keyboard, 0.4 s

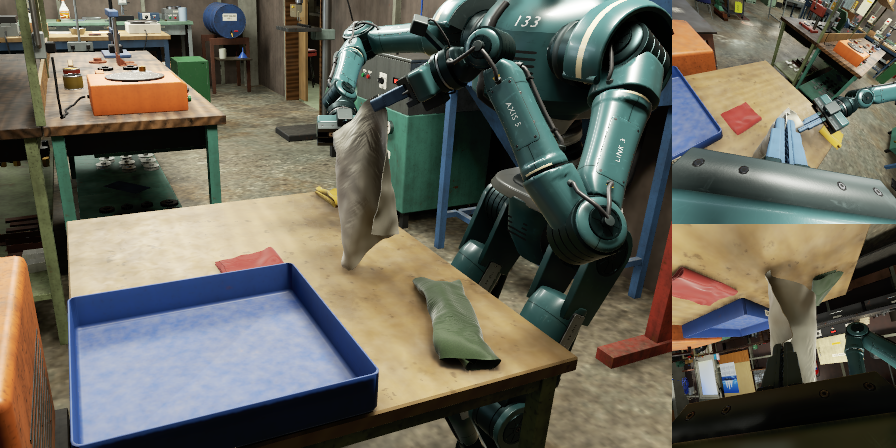R 28 332 1171, 8 44 -90, 100 0 9, 2. L 78 191 1041, -73 48 48, 48 -13 87, 2. Base. Camera 518, 1 37 93, 100 -2 0

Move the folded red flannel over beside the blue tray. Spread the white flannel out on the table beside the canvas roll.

R> d15 r40 w33 i7 q6 j1 L> d30 f8 s1 i3 e11 j4
